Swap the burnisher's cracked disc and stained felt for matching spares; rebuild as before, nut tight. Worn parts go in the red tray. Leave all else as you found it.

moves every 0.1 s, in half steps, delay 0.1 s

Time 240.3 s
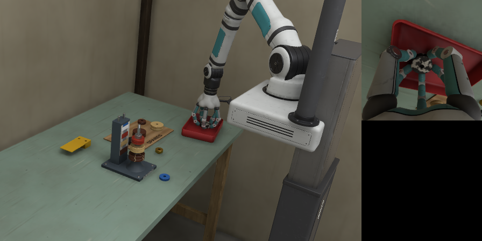C525 R551693676500600500423500436049t500467646i531490646m519526646r481527647l470490647e568537640

R499444496i503498499l497499499
R488428481t500498500m501502500r499502500
R477422459500498500500i501500500m501501500r499501500l497499500
R460438437m501501500
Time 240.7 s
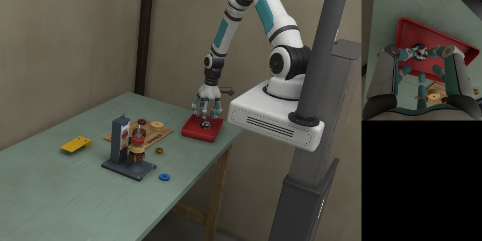C525 R549680674500600500423500436055t500464646i534488645m521528646r479529647l467490646e570528634

R451458421t500499500i501500501
R445466415499498501500i501500501
R445468415m500501500
R447468413499498501500
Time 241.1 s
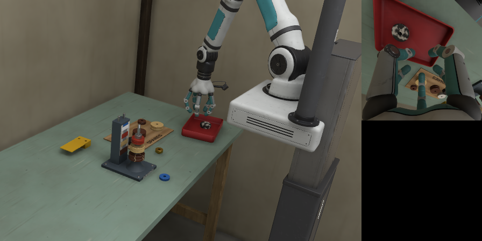C525 R538670657500600501424500435056t500463646i535488646m522529646r479529647l466489646e567518620

R447468413499498499500
R448466415499498499500
R447468416499496501500
R447468416
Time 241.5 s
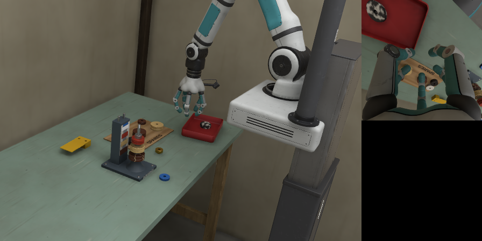C525 R525663635500600501425501434057t500463646i535488647m521530647r479529647l466489646e563511604

R447468416499498501500
R447468416
R447466416499498501500
R447466416
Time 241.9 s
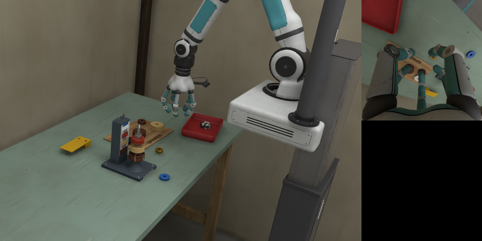C525 R514657619500600501426501433057t500463646i535488647m521530647r479529647l466489646e562508595

R447468416499498501500
R447468416
R447466416499498501500
R447468416497496500500
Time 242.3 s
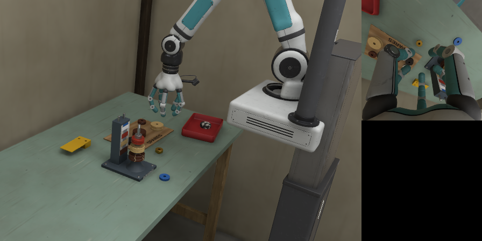C525 R502650600500600501427501432057t500463646i535488647m521530647r479529647l466489646e562506585

R447470416
R447476416499498501500
R447486416499496501500
R450500424
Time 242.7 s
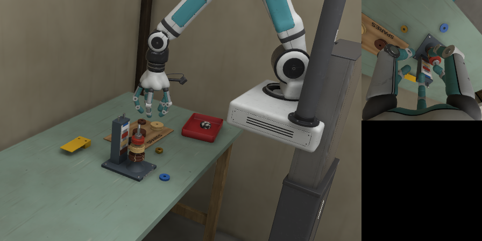C525 R490644581500600501428501430057t500463646i535488647m521530647r479529647l466489646e560507577

R458512435
R474520459499498501500
R492522483
R501514499
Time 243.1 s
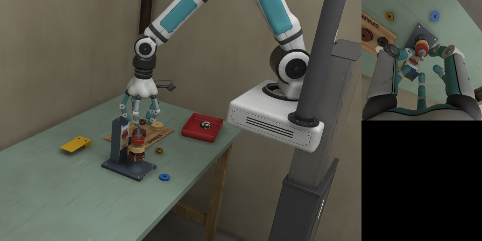C525 R482648569500600500430501429057t500463646i535488647m521530647r479529647l466489646e553511571

hold
R503498500
hold
hold
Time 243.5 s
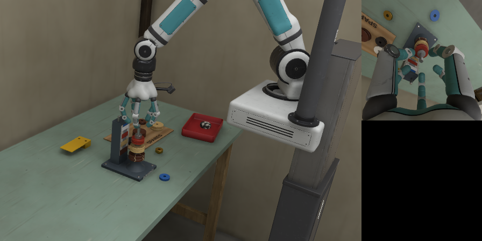C525 R482649568500600500430500429057t500463646i535488647m521530647r479529647l466489646e551511571

hold
R504498502
R504498504
hold
hold
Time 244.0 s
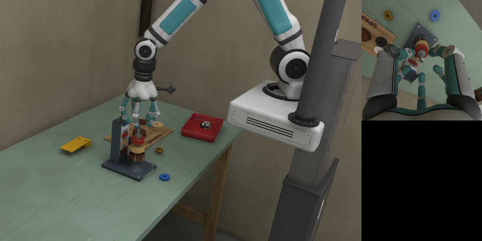C525 R482649569500600500430500429057t500463646i535488647m521530647r479529647l466489646e552511571

hold
R503510500t500503500i496501500m498497500r502497500l503501500
R503526500t500507500i493502500m496494500r504494500l506502500
R503546500t500510500i490503500m494492500r506492500l509503500
R503554500t500510500i495502500m496494500r503496500l509503500
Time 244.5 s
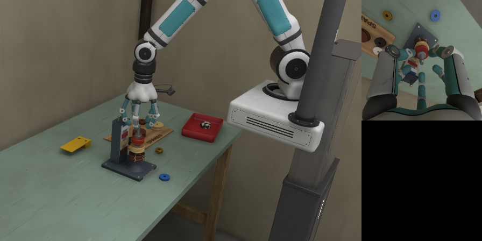C525 R482652569500600500430500429052t500466646i533489647m520528647r480527647l468490646e550513571

R503546500t500505500i495502500m497496500r503496500l504501500
R503528500t500501500i498501500m499499500l501500500
R504512502t500503498i492503497m496494497r505493497l505502497
Rt500501500i498501500m499499500r501499500l501500500
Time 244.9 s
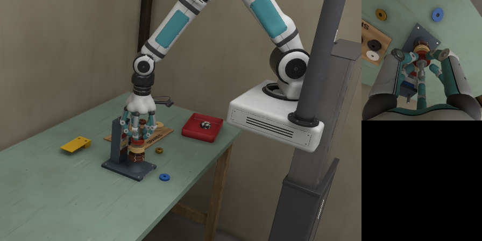C525 R482662569500600500430500429037t500474647i526492647m516522647r484522647l475492646e543518571

Rt500502499i496501498m498497499r502497498l503501499
Rt500504499i494502497m497496498r504495497l505501498
Ri493502497m496495497r504494497l506502497
R503498500500502500500t500499501i502499501m501501501r499502501l498499501
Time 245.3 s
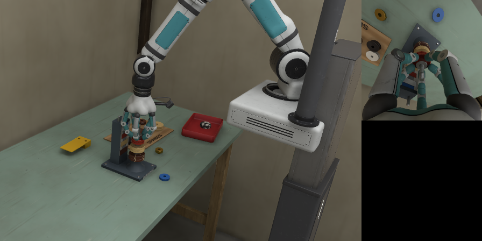C525 R482662569500600500430500429030t500477645i521493645m513519645r487518645l478493645e543518571

R503498500500504500500t500500502i504499503m500500503r498503503l499500503
R503498500500506500500t500504502i505498503m499498503r497504503l495498503
R501498501500506500500t500509500i503499501m495493501l497499501
R501498501500506500500t500502499i497501499m499498499r502497499l503501499
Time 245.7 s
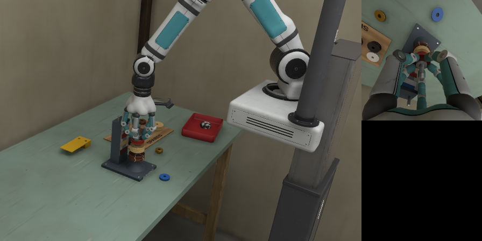C525 R482662569500600500428500431028t500478647i523493646m513517647r486519646l478493646e543518571

R501500501500506500500t500504496i491503496m497496496r505493496l508503496
R501500501500506500500t500506494i487504494m495493493r508490494l513504494
R503496500t500504497i494502497m497496496r504495497l506502497
R503488500501502501500i498501499m498497498r501498499l502501500
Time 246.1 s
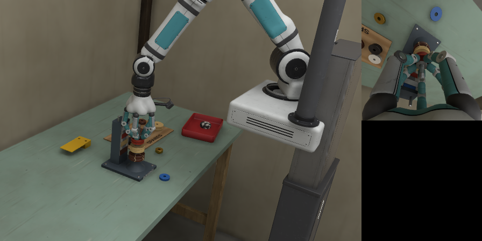C525 R482662569501600500425500434022t500479646i518494645m511515645r489516645l482494644e543518571

R503478500i497501499m497497498r501497499l502501499
R503460500t500504498i496502498m496496497r502496498l504502498
R503446500i495502498r503496498l505502498
R503436500m496495497r504495497l506502497
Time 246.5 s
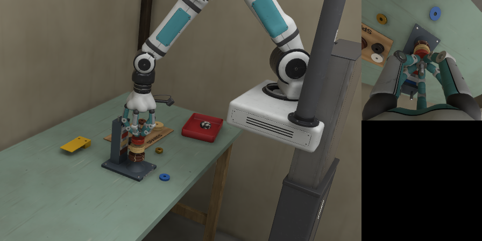C525 R482658569500600501424500435022t500481645i518494645m511515645r489515645l482494645e546515571

R502434496t500504498i494502497
R492440473499496499500m496494497r504495497
R480454445499492499500t500505498i493502496m495493496r505494496l507503496
R473484422500490500500i493502497
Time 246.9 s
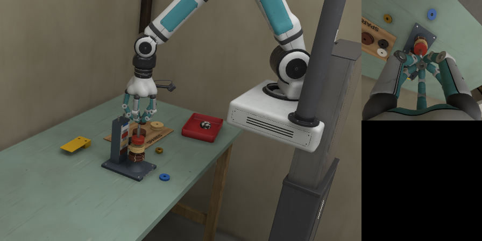C525 R481644566500600500425500434021t500481645i518494644m511515645r489515645l482494645e554510570

R471518413500490500500
R472546418
R474564426499498501500
R477574432
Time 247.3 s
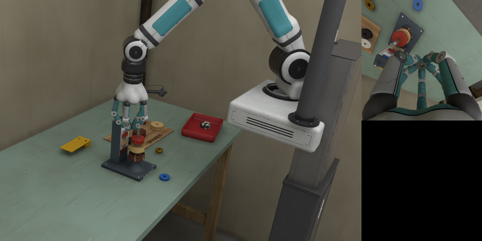C525 R474647548501600501429501430021t500481645i518494645m511514645r489515644l482494644e548515563

R478576436
R478576436
R479578438
R481580439
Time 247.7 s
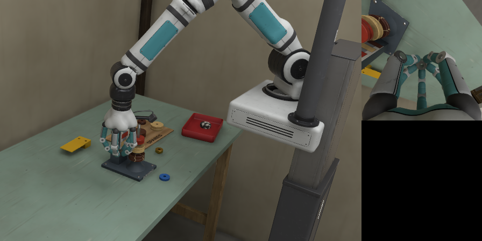C525 R468666532500600500429501429021t500481645i518494645m511514645r489515644l482494644e534531552

R482580444
R485582457
R492582473
R498568489
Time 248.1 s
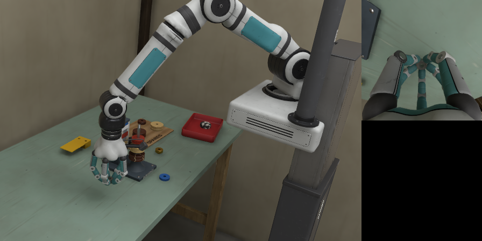C525 R464683521500600500429501429021t500481645i518494645m511514645r489515644l482494644e528543545

R501548499
R501526501
R504512502
R503504500
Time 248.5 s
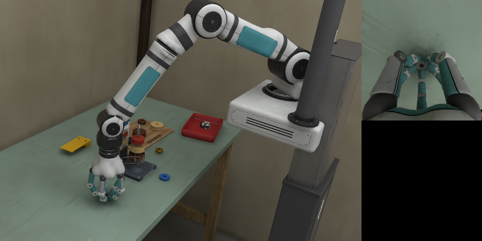C525 R464695520500600500429500429021t500481645i518494645m511514645r489515644l482494644e524552543

hold
hold
hold
R501496501500502500500t500502499i496501498m498497498r502497498l503502498
R501496501500504500500t500500499i499500500m500499500r500499500l501500500
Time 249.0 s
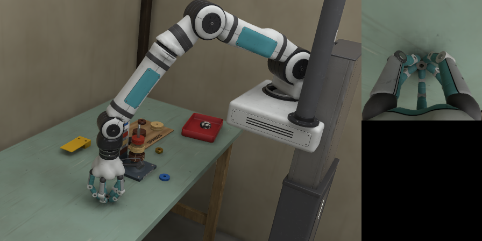C525 R464696520500600500429500429021t500481645i518494645m511514645r489515644l482494644e524553543

R503498500500504500500t500499500i501500500m500501500r500501500l499500500
R503496500500504500500i501500500m500501500r500501500
R503482500t500499500i501500500m500501500r499501500l499500500
R503464503t500499500i501500500m501501500l499500500
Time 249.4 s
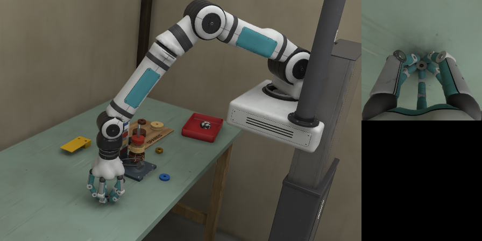C525 R464695520500600500427500432023t500480645i519494645m512516645r489516645l481494645e524553543

R507440507t500495500i505498500m503504500r497504500l495498500
R509418516t500490501i509497501m506508501r494508501l490497501
R514408531t500488501i511496501m507510501r493510501l488496501
R520410546i509497501m506509501
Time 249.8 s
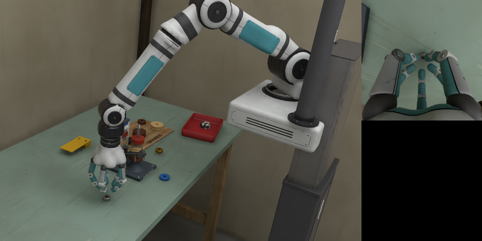C525 R464683521500600500427500432032t500475646i523493645m514519645r486519645l477492645e527543545

R525416561500498500500i506498501r496505501l495498501
R527420567t500498500
R529420568501496499500l499500501
R529420568
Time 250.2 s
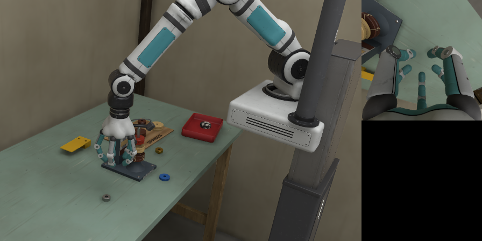C525 R469665534499600500427499431051t500466646i532490646m520527646r481527646l468489646e536527554

R529424571
R528430574500498500500
R532444581
R536464588
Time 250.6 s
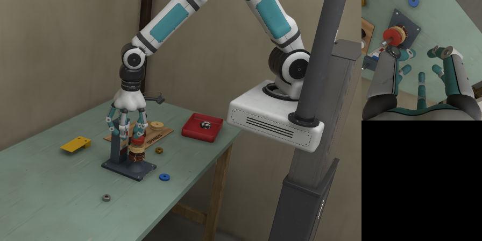C525 R475649549500600500429499430052t500466646i532489647m520528646r480527646l467490647e547515563

R535500584
R529534571
R516560542
R506570513
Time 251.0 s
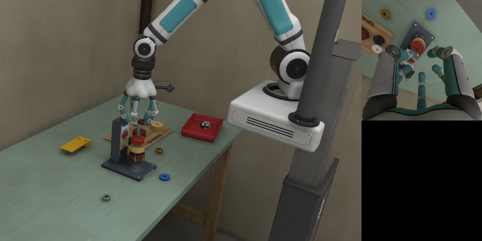C525 R481648567500600499429499429052t500466646i532489647m520528646r480527646l467490647e552511571

R503568500
R503558500
R504540502
R503522500
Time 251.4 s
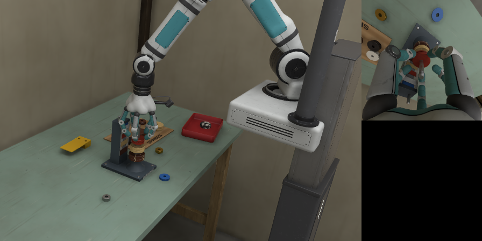C525 R482663569500600500429500429052t500466646i532489647m520528646r480527646l467490647e543518571

R503508500
hold
hold
R503498500500502500500t500501500i498501500m499499500r501499500l502501500
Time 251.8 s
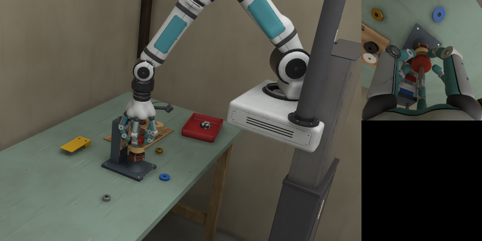C525 R482666569500600500429500429052t500466646i532489647m520528646r480527646l467490647e541520571

R501498501500504500500t500505500i495502500m497496500r503496500l505502500
R501498501500504500500t500508500i492503500m495493500r505493500l508503500
R503498500500506500500t500510500i495502500m496494500r505492500l505501500
R503498500500506500500t500502500i499500500r502496500l505501500
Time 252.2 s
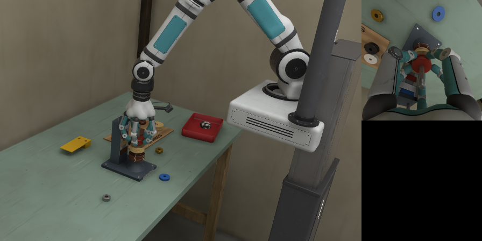C525 R482666569500600500427500431043t500471647i528491647m517524647r483524647l472491647e541520571

R504498502500506500500t500502499i495501498m498497498r501497498l504501498
R503500500500506500500t500505497i490503496m495493496r504493496l509503496
R501498501499506501500t500507496i489504495m494492495r504492495l510503495
R503486503m495493496
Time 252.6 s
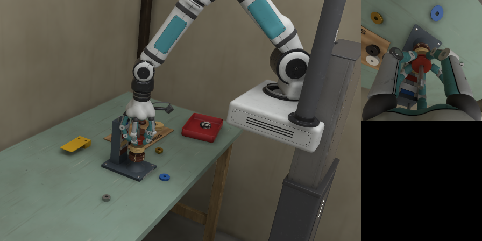C525 R482666569500600501425500434041t500471647i527491647m517523646r485524647l472492647e541520571

R503472503t500507497r502491497
R501448501l510502496
R501428501t500506498
R503420500
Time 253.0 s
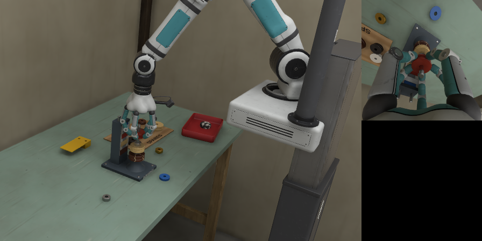C525 R482658569499600500424500435040t500471646i527492646m516523646r484523646l473491647e544517571

R500420497
R487432471500496500500
R472450442501492499500
R461482420501490499500i491502496m496493497r504492496
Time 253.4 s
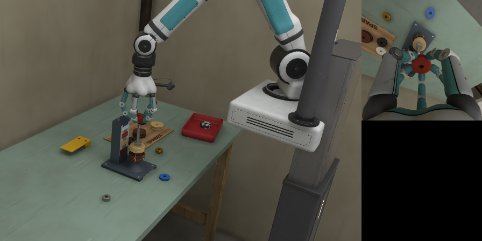C525 R480643564499600500425500434040t500471646i527492646m516523646r483523646l473491647e554510571

R457516413499490499500
R463552423497492500500
R471578440
R480596456
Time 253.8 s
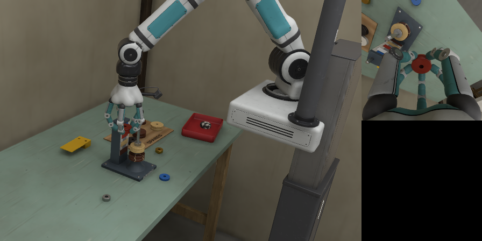C525 R471649547501600500430500429040t500471646i527492646m516523646r484523646l473491647e546516563

R486604469
R491608481
R495608488
R500604494
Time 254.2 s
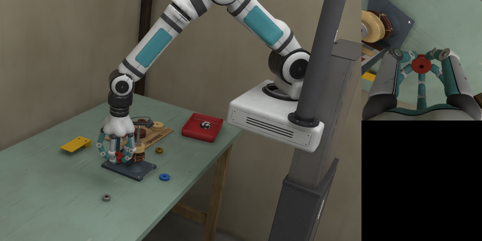C525 R467676540501600500430500429040t500471646i527492646m516523646r484523646l473491647e530534556

R503596497
R501574499i491501497m497493498l510504496
R503548500501500501500
R503526500
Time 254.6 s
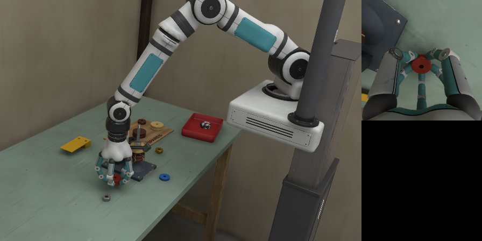C525 R467692540500600500430500429040t500471646i527491646m516522646r484523646l473491647e524545554

R503514500
R501504501
hold
hold
R504500502500502500500t500505498i493502497m497495498r503495498l508502497
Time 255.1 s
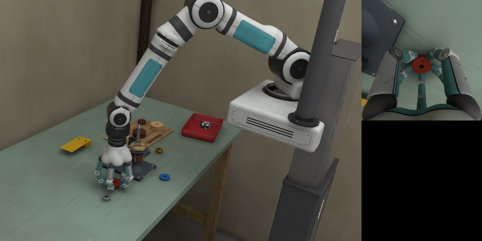C525 R467695540500600500430500429040t500471646i527491647m517522646r484523646l473491647e523548554

R504498502500504500500t500502499i497501499m499498499r501498499l503501499
R501498501500506500500t500499500i501500500m500501500r499500500l499500500
R501496501499506501500r499500500
R503480500t500499500m501501500r499500500l499500500
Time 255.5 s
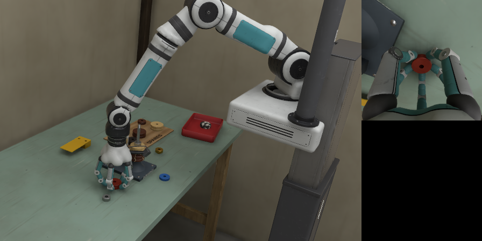C525 R467695540500600500427500431043t500470647i528491647m517523647r483524646l472491647e523548554

R503458500t500499500i501499500r499501500l499500500
R504428502t500497500i503499500m502502500r498503500l497499500
R505408503t500497500m502502500
R505396506t500498500i503499500m502503500l497499500
